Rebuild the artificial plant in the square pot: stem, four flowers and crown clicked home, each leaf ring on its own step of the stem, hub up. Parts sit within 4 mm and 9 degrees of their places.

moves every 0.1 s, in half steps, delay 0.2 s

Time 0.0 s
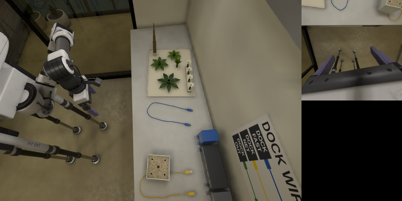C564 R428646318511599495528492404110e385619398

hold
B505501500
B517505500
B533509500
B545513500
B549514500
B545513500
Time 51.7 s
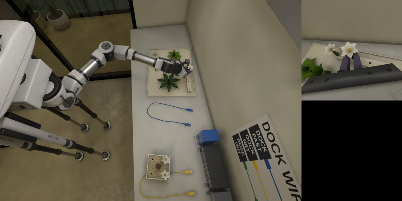C564 R556706401572562530538500407011e427657408

R466478404500522500500
R460480399500522500500
R456478397499520502500
R454478398499520502500e489480504
R451478399500520500500e492474503
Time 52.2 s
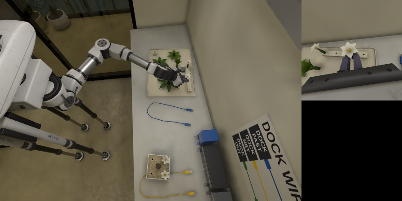C564 R546700376577563515519500402011e422654410

R449480398500520500500
R448476400499518502500
R448480400497518501500
R448480400498520499500e507484494
R446482401500520500500
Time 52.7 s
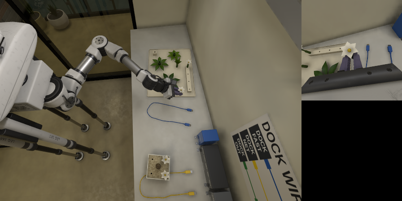C564 R532694349578563501502500400011e421650411

R444480400500520500500
R444482400499518502500
R443482402499518502500e528488482
R443482402500520500500e529482480
R443482402500520500500e532482477
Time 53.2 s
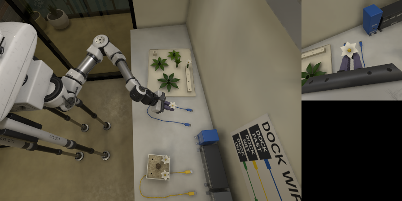C564 R517689322577563487484500401011e426647408

R441484401500520500500e541490468
R441484401500518500500e544486465
R444486400500520500500
R444486400500520500500
R445486398500520500500
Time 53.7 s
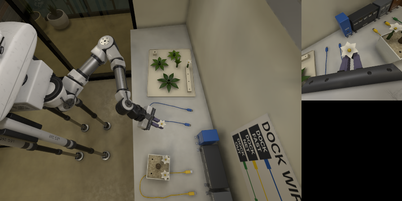C564 R501685296573563474466500406011e437643399

R447490397499520502500e557486436
R448492396499522502500e555488435
R453494394500522500500e556492424
R461498392500522500500e553494421
R477504395500522500500
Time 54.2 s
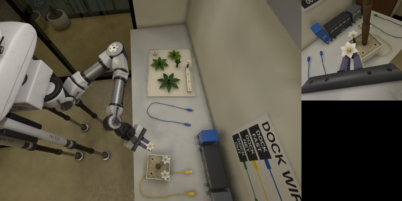C564 R487682268567563460449500414011e453640381

R494510401498522499500
R514518425498518499500
R526520452500512500500
R523516478
R512512492
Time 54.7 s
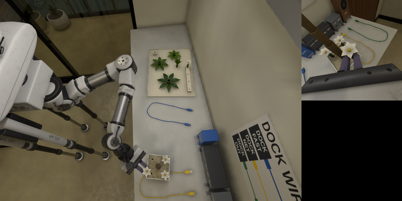C564 R487685245559563450435500424011e462643365

R506506501
hold
R499502502
hold
hold
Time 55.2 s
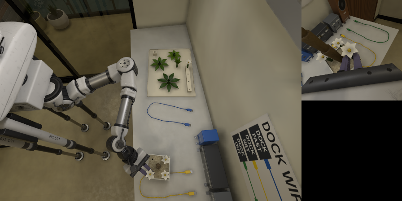C564 R489687244559563449435500424011e463644364

hold
R502502501
R502506501
R502510501
R502512501
R499512502e500502500
R499512502e500502500
